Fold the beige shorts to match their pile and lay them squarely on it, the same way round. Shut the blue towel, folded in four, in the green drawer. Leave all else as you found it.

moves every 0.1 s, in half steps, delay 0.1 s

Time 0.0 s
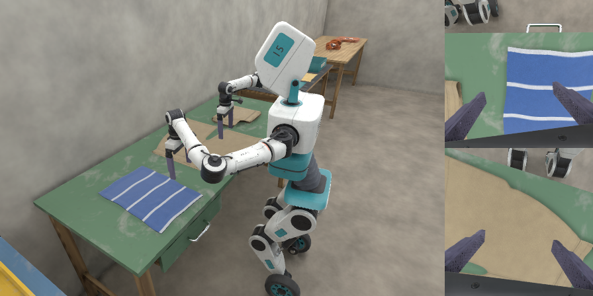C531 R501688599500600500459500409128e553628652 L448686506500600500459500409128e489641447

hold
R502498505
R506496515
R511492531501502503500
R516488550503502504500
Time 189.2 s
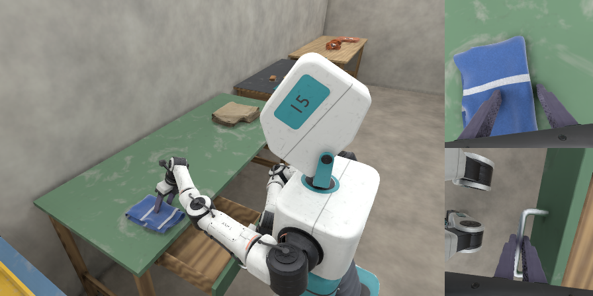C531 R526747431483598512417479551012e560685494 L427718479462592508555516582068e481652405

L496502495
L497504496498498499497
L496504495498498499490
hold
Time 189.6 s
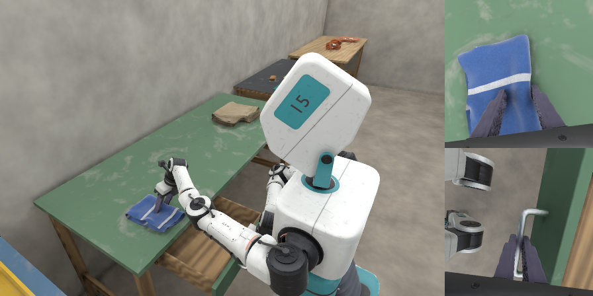C531 R526747431483598512417479551012e560685494 L425718478461592506554517582041e481652404

L500504500500500500509
hold
hold
hold
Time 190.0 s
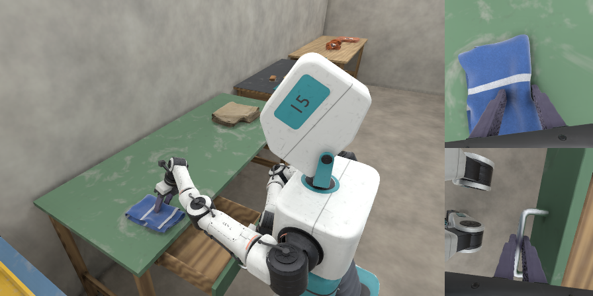C531 R526747431483598512417479551012e560685494 L425718478461592506554518582050e481652405

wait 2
L499504497500500500490
L497504496500500500490
L494506494498498499490
L494506494497498501500
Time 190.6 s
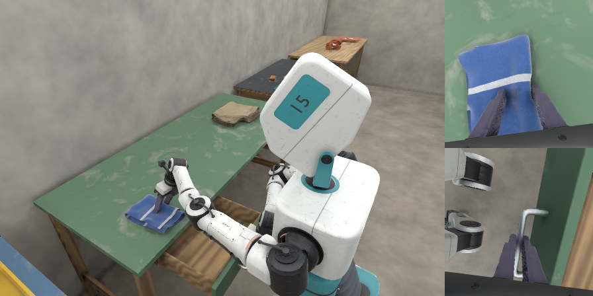C531 R526747431483598512417479551012e560685494 L425718478461592506554518582050e481652404

L497504496499500502490
L496506495499500502500
L496506495
L497506496498498499500
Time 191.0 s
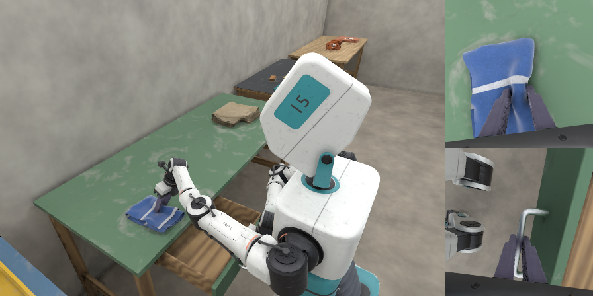C531 R526747431483598512417479551012e560685494 L424718477459591504554520582032e481652405

hold
hold
L499506497500500500503
hold
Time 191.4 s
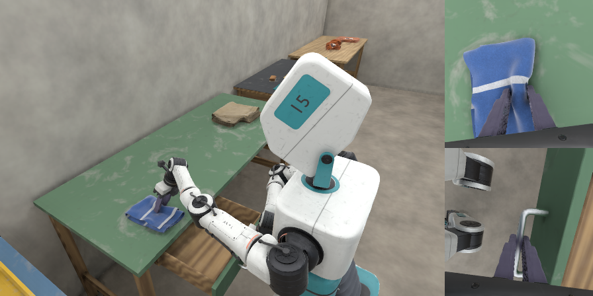C531 R526747431483598512417479551012e560685494 L424718477459591503553521582032e482652406

hold
L499506497500500500490
L496506495500500500490
L495506493498498499490
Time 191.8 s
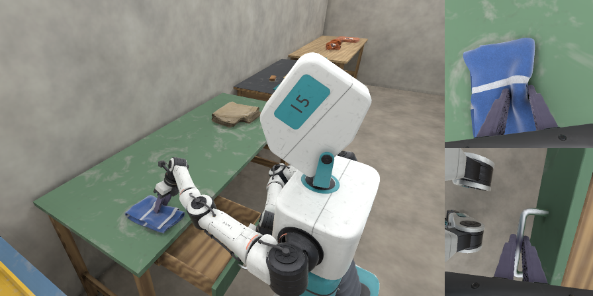C531 R526747431483598512417479551012e560685494 L424718477459591504553521582035e481652405

L495506493498498499490
L497506496500500500490
L497506494499498502490
L495506493497498501490
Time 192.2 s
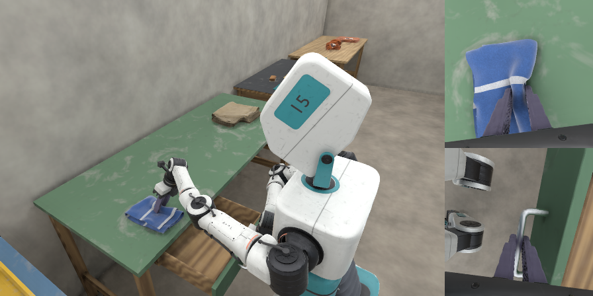C531 R526747431483598512417479551012e560685494 L423717475458591502552522582019e481652405

L497508496498500499491
L497508496500500500491
L499508497500500500492
L498508499499500497493
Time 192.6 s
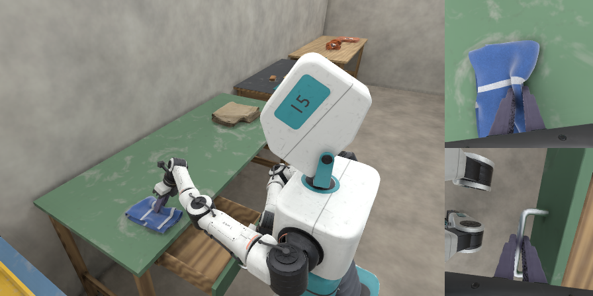C531 R526747431483598512417479551012e560685494 L423717475457590502552523582014e481652405

L500508500499500497493
hold
hold
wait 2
L499502497
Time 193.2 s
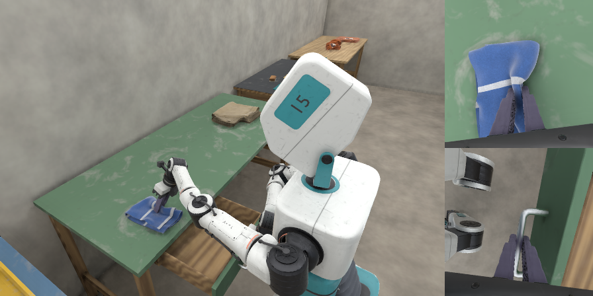C531 R526747431483598512417479551012e560685494 L423717475458591501552523582014e482652406

L499496497503500499500
L498482495
L499468490502502496500
L499456490503502495500
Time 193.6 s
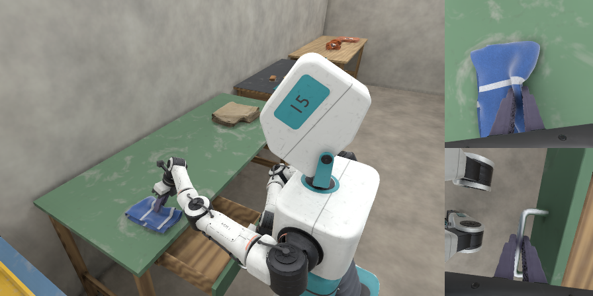C531 R526747431483598512417479551012e560685494 L423715474458591502552522582013e479651403

L501450489505504496500
L506448489505506496500
L506448489505506496500
L510450490506508494500
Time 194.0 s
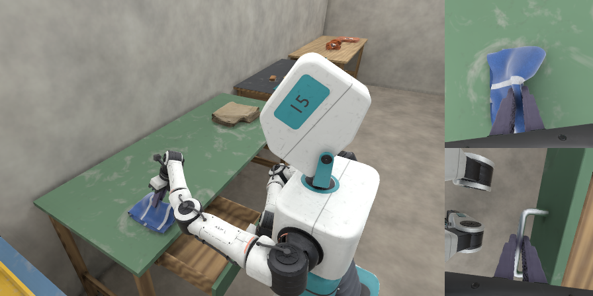C531 R526747431483598512417479551012e560685494 L423705472461592506555518581013e472648396

L513452489506510494500
L515458490507510495500
L515466490505508496500
L511476492502506496500
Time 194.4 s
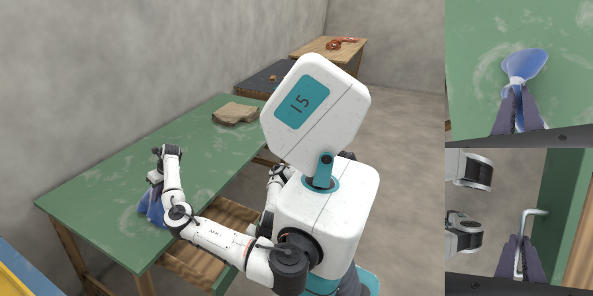C531 R526747431483598512417479551012e560685494 L426694469465593513561512578012e467644388

L506484497502504496500
hold
L501498498
L500500500500502500500
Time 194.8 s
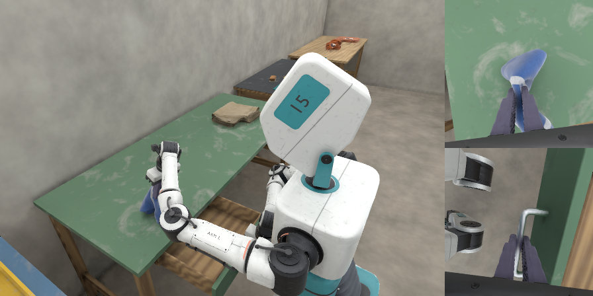C531 R526747431483598512417479551012e560685494 L427690468467593516563510577012e465643386

L500500500
hold
hold
hold
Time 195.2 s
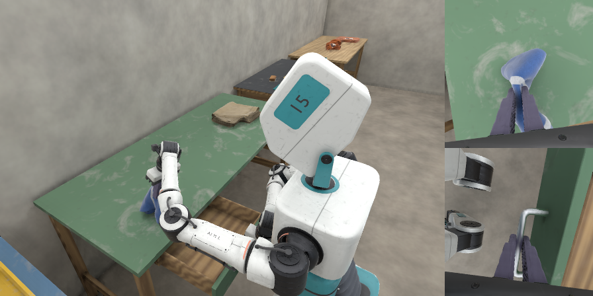C531 R526747431483598512417479551012e560685494 L427690468467593516564510577012e465643386

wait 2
L504496497
L508492493
L516484488503500499500
L524478481502500496500
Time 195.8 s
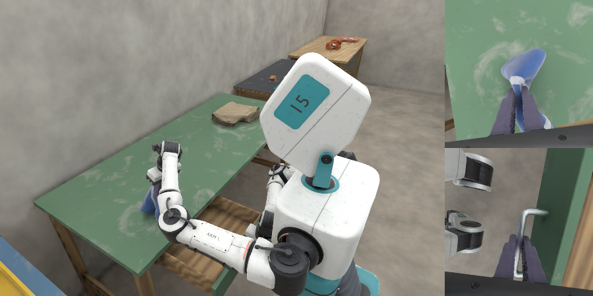C531 R526747431483598512417479551012e560685494 L429689467467593516564510577012e465643385

L530476473500498496500
L534478471502498496500
L538486468502498496500
L541492467500498496500
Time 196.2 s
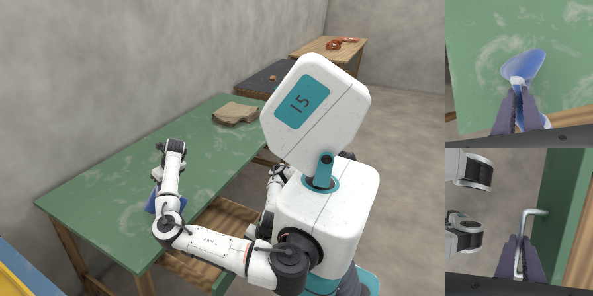C531 R526747431483598512417479551012e560685494 L436684461468593517562507578012e462642379

L541496466500496496500
L541500466501496494500
L540500465499498493500
L540500465498498495500
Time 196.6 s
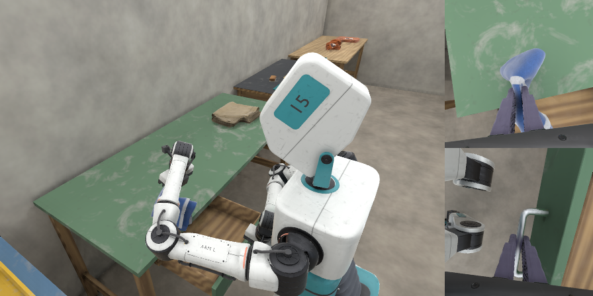C531 R526747431483598512417479551012e560685494 L445683454471594517561505579012e459644372

L541500466500496496500e492490473
L541500466500496496500e490476467
L541498466500498496500e493478467
L540500465500498496500e495478472
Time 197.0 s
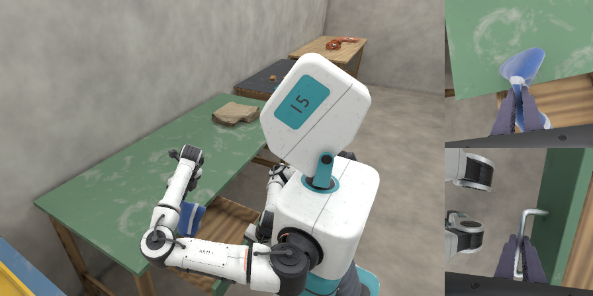C531 R526747431483598512417480551012e560685494 L454683446472595516559503581012e458642366

L540500465501496494500e496476470
L541502467501496494500e497484476
L539510466e497504480
L537516470499498497500e498508483
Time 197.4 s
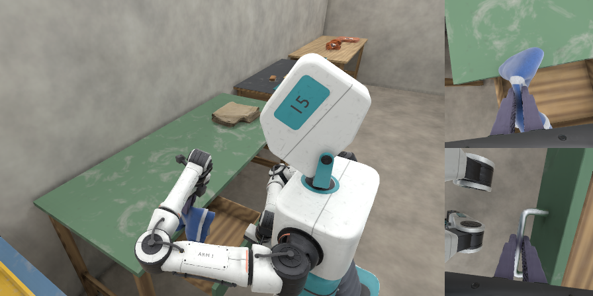C531 R526747431483598512417480551012e560686494 L463684438475595516557501582012e457638359

L530522473499500497500e500508488
L525524479497500496500e498518492
L517518486e499510493
L509514491
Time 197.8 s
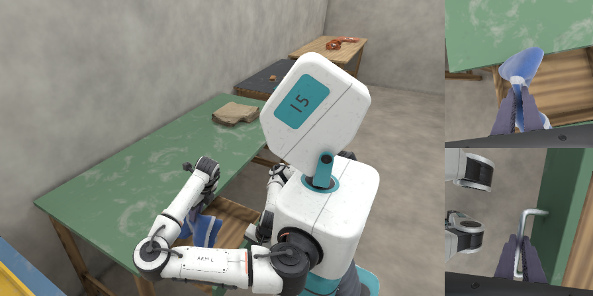C531 R526747431483598512417480551012e560685494 L470688433476596515557501582012e456641356

hold
hold
L500500500
hold
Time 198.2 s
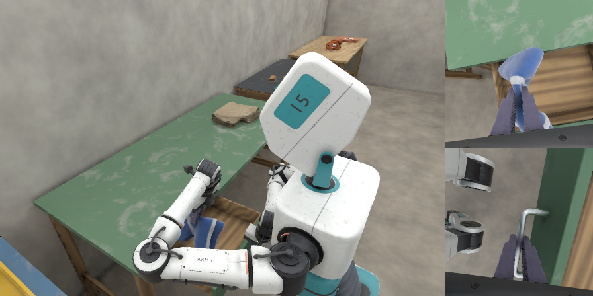C531 R526747431483598512417480551012e560685494 L470690432476596515557501582012e456641355

hold
hold
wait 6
L500504500
L503510499501498498500
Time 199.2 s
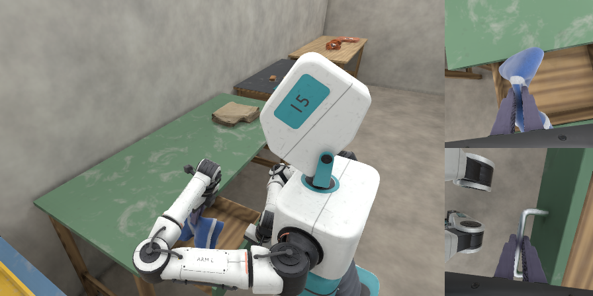C531 R526747430483598512417480551012e560685494 L470690432476596515557501582012e456641355

L503520499
L503528499
L503536499
L504540497
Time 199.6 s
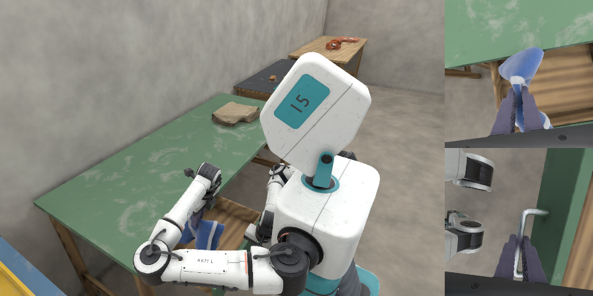C531 R526747430483598512417480551012e560685494 L471693432477596515556501583012e456643355

L504542497
L503542499
L500542500500498500500
L500540500
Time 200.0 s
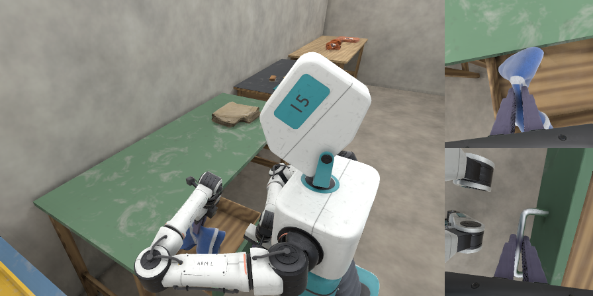C531 R526747430483598512417480551012e560685494 L472703432477596515556501583012e456648354

L500542500
L500542500
L501540503499498502500
L502540508496498503500
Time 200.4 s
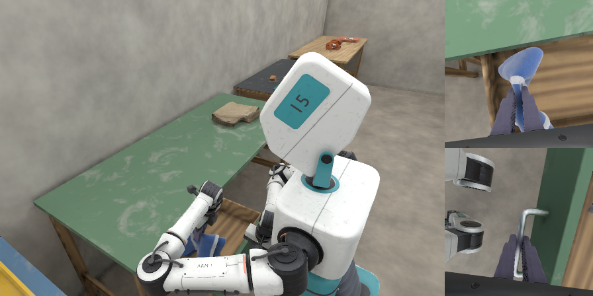C531 R526747430483598512417480551012e560685494 L471713432477596515556501583012e457653354

L504538514496500503500
L503536515495500504500
L506530522493500505500
L510524528493500505500
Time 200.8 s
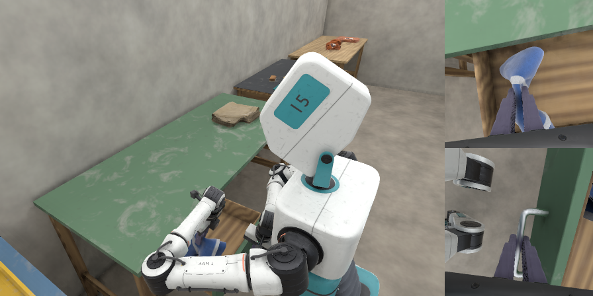C531 R526747430483598512417480551012e560685494 L472722435474596511556505583012e458657359

L511520531493500505500
L511520531493498505500
L511518534493498505500
L511518534493500505500
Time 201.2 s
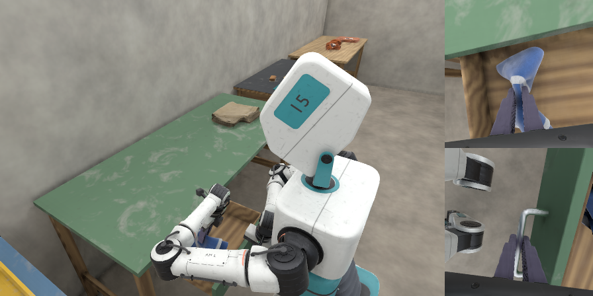C531 R526747430483598512417479551012e560685494 L474727441471596505555512583012e461659370

L510518533493502508500
L509518534493500508500
L509518534494500506500
L510520533494500506500
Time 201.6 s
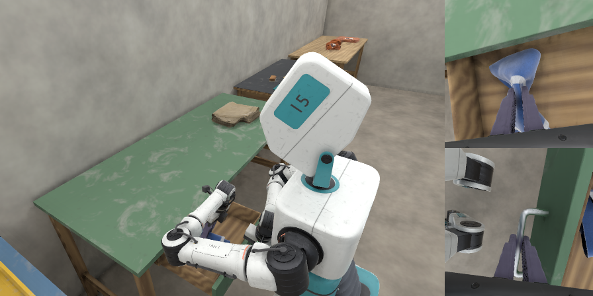C531 R526747430483598512417479551012e560685494 L477731449467594500554519582012e466661382

L511520531494500506500
L512522529494502506500
L512524529495502504500
L513526530497500505500
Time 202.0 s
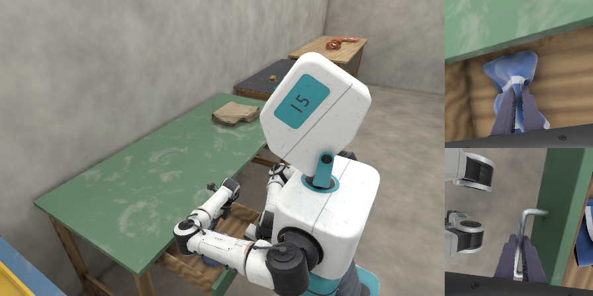C531 R526747431483598512417479551012e560685494 L479736456463593496554525580012e473663392

L512526527497500505500
L512526527
L512524525496500503500
L510522519
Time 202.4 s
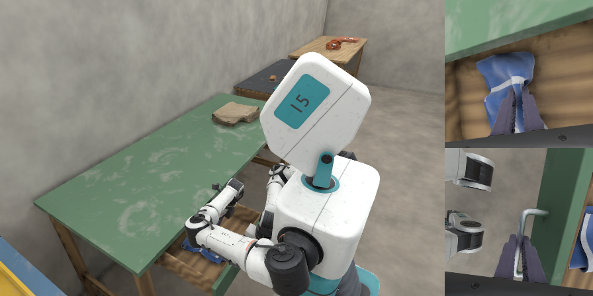C531 R526747431483598512417479551012e560685494 L481741462460592494553529580012e480666399

L507514513498502504500
L502508508
L501504503499500502500
L500502500
